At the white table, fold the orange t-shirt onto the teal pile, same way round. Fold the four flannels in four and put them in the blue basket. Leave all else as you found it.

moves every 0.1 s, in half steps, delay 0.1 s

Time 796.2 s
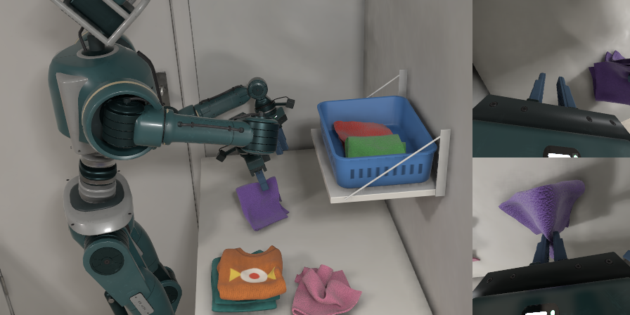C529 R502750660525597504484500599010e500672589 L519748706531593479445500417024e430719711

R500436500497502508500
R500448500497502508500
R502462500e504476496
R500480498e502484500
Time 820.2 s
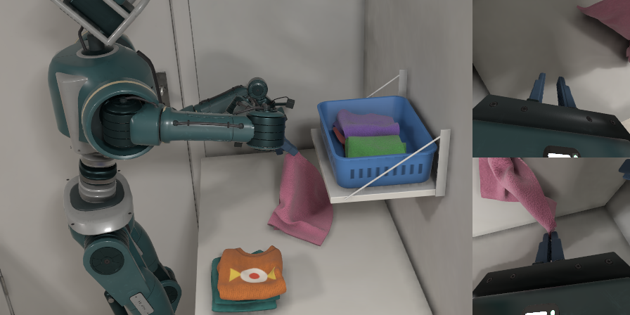C529 R524723656566573518484490598004e503663575 L519749706531593479445500417024e430719710

hold
hold
hold
hold
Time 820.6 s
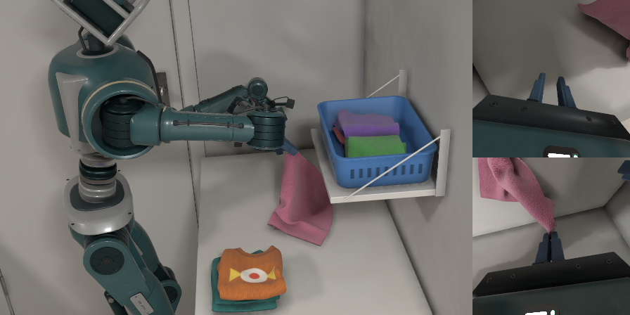C529 R525723656566573519483490598004e503663575 L519749706531593479445500417024e430719710

hold
hold
hold
R491512509504498504500
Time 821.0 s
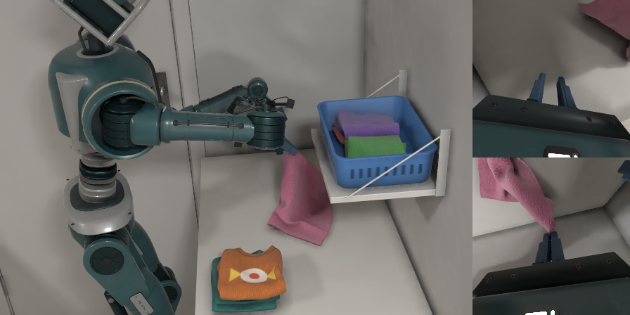C529 R525723656566573519484490598004e503663575 L519749706531593479445500417024e430719710

R482524519505496508500
R471538532509494513500
R464546539511492515500
R460552541513490517500
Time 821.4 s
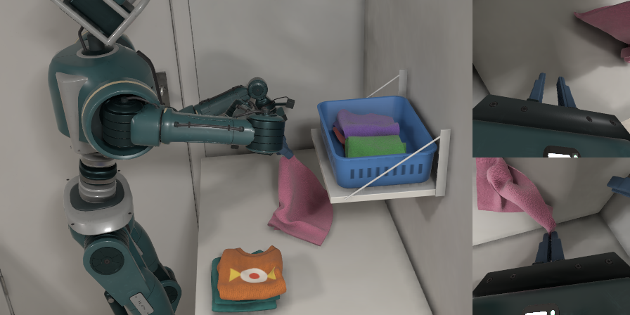C529 R518732663557578526481482596004e502668577 L519749706531593479445500417024e430719710

R460552541513490517500
R460552539513490517500
R459554539513490517500
R459556539513490517500
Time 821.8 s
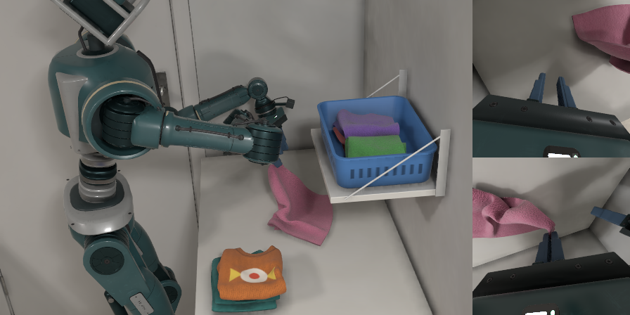C529 R511741670547581535477472593004e500676580 L519748706531593479445500417024e430719710

R459556537513488517500
R459554535515486517500
R459554535515486517500
R457554534513486517500
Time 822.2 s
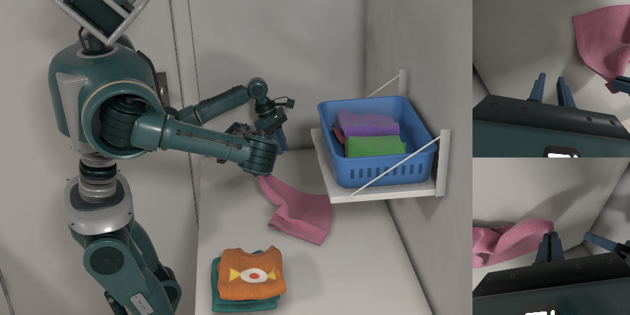C529 R502753678533582546473461588004e497684582 L519748706531593479445500417024e430719710

R455554532511488517500
R453552530507492511500
R455546528
R462536523
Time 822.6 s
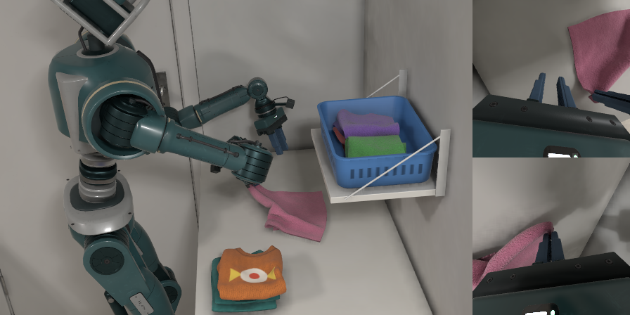C529 R493764684523582552472455584004e493691587 L519748706531593479445500417024e430719710

R473526516
R485514507
hold
hold
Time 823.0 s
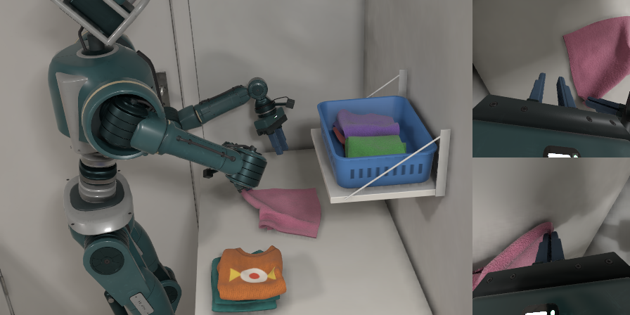C529 R489767686524582552472455585004e490695589 L519749706531593479445500417024e430719710

R500500500
hold
R500502500500500500520
R500504500
R500506500
hold
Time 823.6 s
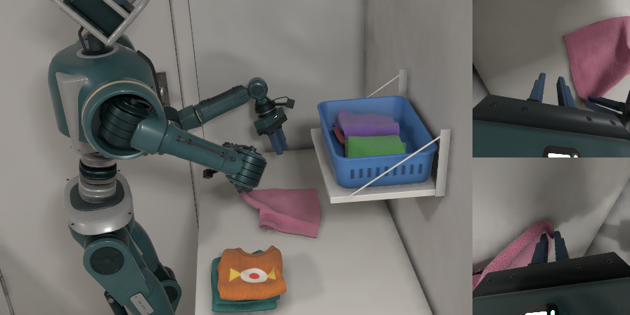C529 R489768686524582552472455585023e490695589 L519749706531593479445500417024e430719710

R500502500
hold
hold
R500484498 L500500500500500500524
R499466494 L500500500500502500500
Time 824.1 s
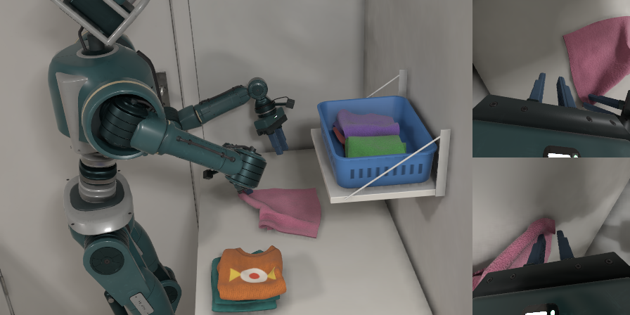C529 R489766686524582552472455585024e490695589 L519749706531593479445500417034e430719710

R497446486500502502500 L500500500500506500500
R498442480499506506500 L498500500500510502500
R500454476497518510500 L498502498502514502500
R500476472493526515500 L498504496504516502500
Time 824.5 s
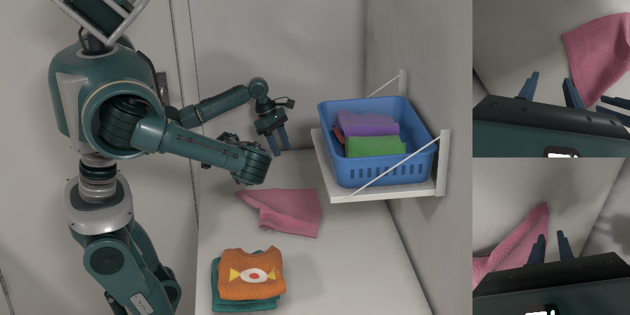C529 R489757682524583550478454586024e494690585 L519749706529593478439500420048e431718711

R501488470492532517500 L497504492504518502500
R505490466492532519500 L495504490502518504500
R503492464492532519500 L495506488502518504500
R505492462492532519500 L495508486504518502500
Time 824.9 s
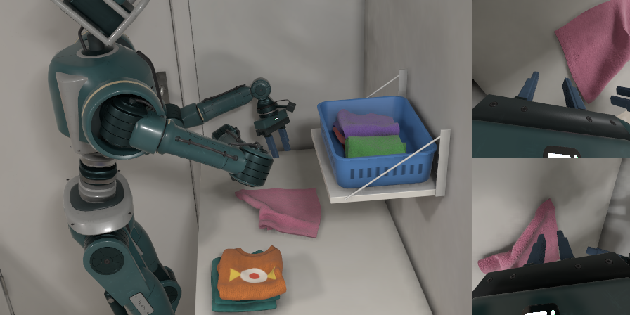C529 R489754675522589540505458591024e494690582 L518750704524594476430500429048e432717712

R501496462492532519500 L493508483504518502500
R503496460490532519500e503496484 L494508481504518502500
R503498460490532517500e503496484 L496508482504518502500
R503496462492532517500e502498482 L494510479504520504500
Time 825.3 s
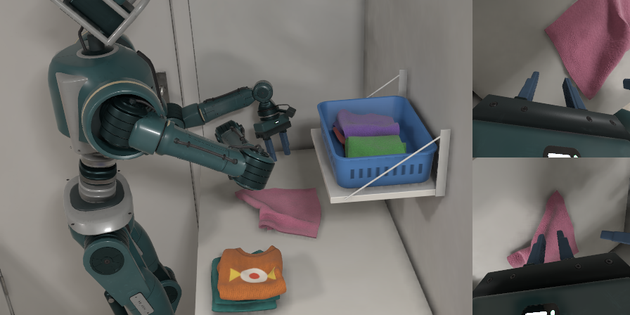C529 R490753667518594529531466589024e495690578 L517752700519595476421501439048e433716712

R501498462492532519500 L494510481502518504500
R501500464492532519500 L494508481502518502500
R503502464495534516500 L494510481504520502500
R503502466497536510500 L494510481506522503500
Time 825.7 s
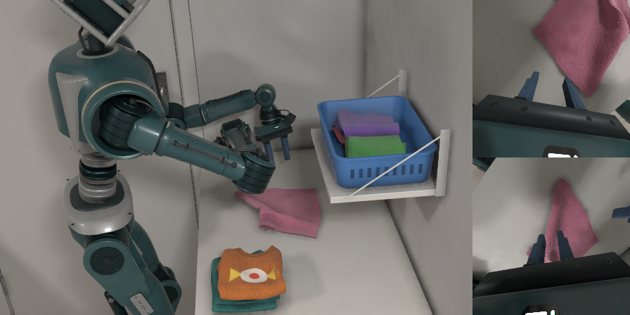C529 R490753659512597521555476580024e494690574 L516754696514596476413500451048e434716711

R503500468497536506500 L494510481506522503500
R503500470499536506500 L493508483506522501500
R505500470500538504500 L494510481504522500500
R505502468500538504500 L492512481506522503500
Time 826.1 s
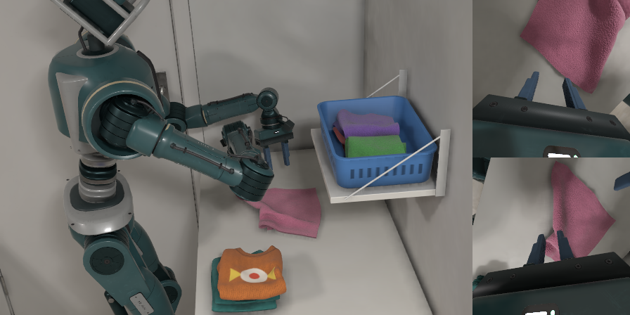C529 R491753652514598517577479560024e493692569 L514756692509597479406501467048e435715711

R503502470500538504500 L492512481506522503500
R503504470500538504500 L492512481506524501500
R503502470500538504500 L492512479506524501500
R503504468500538504500 L492514479506522503500
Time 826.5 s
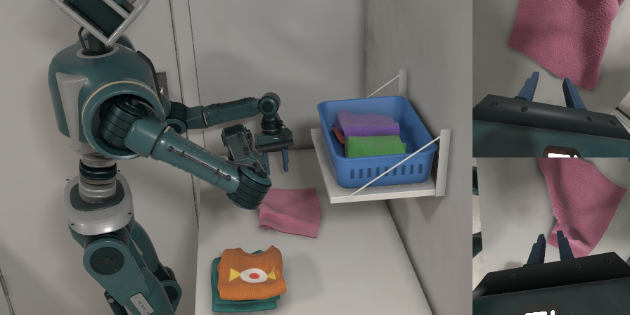C529 R492754646515598513591482537024e491694565 L512759688504598482401501483048e436715710

R503504470500538504500 L492514479506522503500
R501506470500538504500 L492514479506522501500
R502506472500538504500 L492514479504522500500
R500506472500536504500 L492514477504522500500
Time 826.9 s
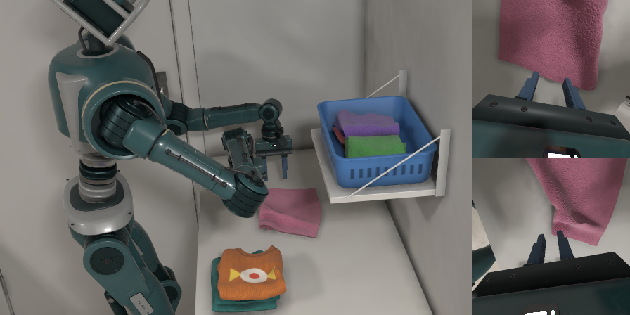C529 R492755640515599509598484510024e488697560 L511762683501599485400500499048e437715709

R500506478500530504500 L494512481504518500500
R502506482500522502500 L493508487504514500500
L497504494
R500500498500504500500
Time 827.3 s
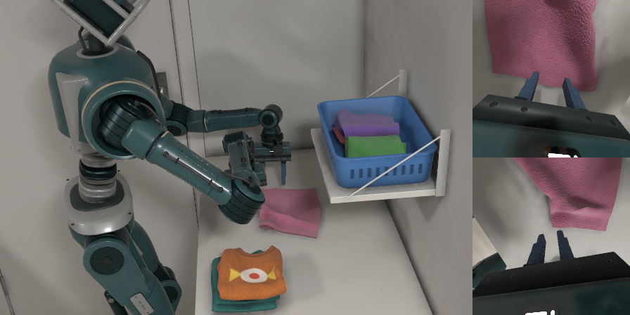C529 R492756637514599507599486498024e487698558 L510763681499599488400500507048e437715708

hold
hold
R514500499502502502516
R530502497502504504500e508488495
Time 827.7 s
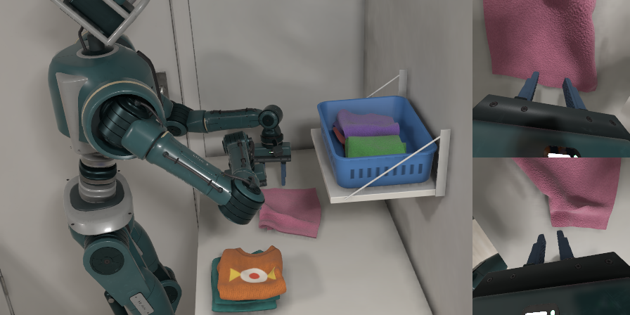C529 R494756637514599507599487496031e487698558 L510763681499599488400500507048e437715708

R549502492501508506500
R561502491501512510500
R567504492503516512500
R567510494505516512500
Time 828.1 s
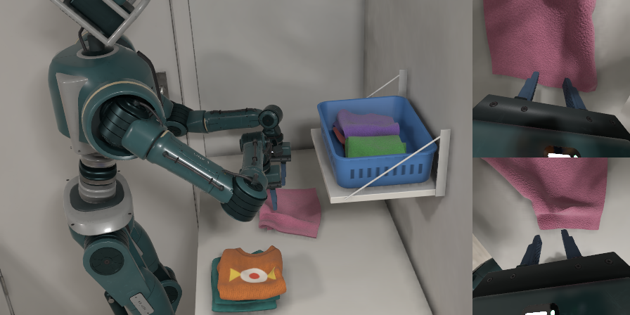C529 R505756635508599507599493488040e489695557 L510763681499599488400500507048e437715708

R561520493503518510500
R557530495503522510500
R542544498501520506500
R528556498500516502500
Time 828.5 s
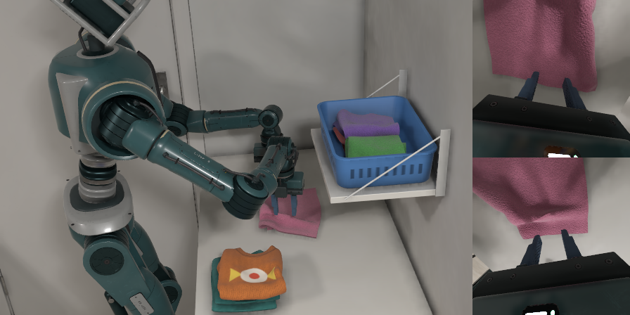C529 R517764634502600508596501473040e489696560 L510763681499599488400500507048e437715708

R514554497500510498500
R508542499500506498500
R502522500
R502506500500502500500
